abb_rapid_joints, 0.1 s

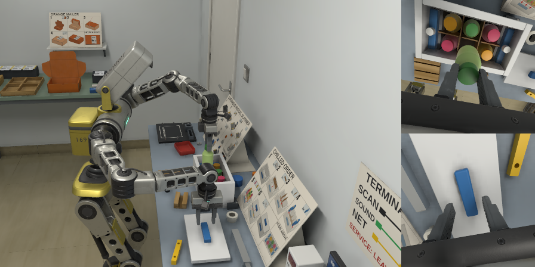R joints 88 66 -90 88 -91 88 -76, 465 -394 95, 0 1 -100, -99 -14 -1, 46. L joints 119 -7 -110 59 126 -87 69, 473 -71 239, 0 0 -100, 17 -99 0, 31. Torso joints 425. Base. Camera 426 -1557 1019, 1 90 -44, 100 0 3
T_ROB_R: MoveAbsJ [87.7,65.9,-89.6,88.1,-90.7,87.9,-75.7], vmax, fine, tool0;
T_ROB_R: g_MoveTo 45.6;
T_ROB_L: MoveAbsJ [118.6,-6.8,-110.2,58.5,126.4,-86.6,68.7], vmax, fine, tool0;
T_ROB_L: g_MoveTo 30.6;
Set_torso [424.5];
Set_base [0.0,0.0,0.0];

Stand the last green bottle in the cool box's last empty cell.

T_ROB_R: MoveAbsJ [86.7,65.7,-89.8,87.6,-91.0,86.8,-76.0], vmax, fine, tool0;
T_ROB_L: MoveAbsJ [117.9,-6.3,-110.5,59.7,125.8,-85.5,69.1], vmax, fine, tool0;
T_ROB_L: g_MoveTo 20.8;
Set_base [0.1,0.0,0.0];
